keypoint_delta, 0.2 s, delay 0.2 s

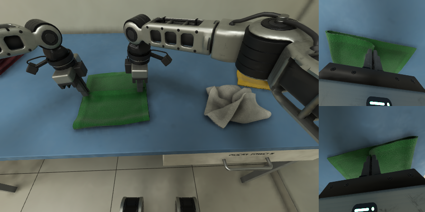R -72 380 385, -9 100 -1, 10 0 -99, 3. L -270 381 364, 9 100 1, -10 0 99, 3. Base. Head 0 52. Camera 1224, 0 79 62, 100 0 0

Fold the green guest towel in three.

R503461476501502493504499485 L503461468502500485503498495 B500500500
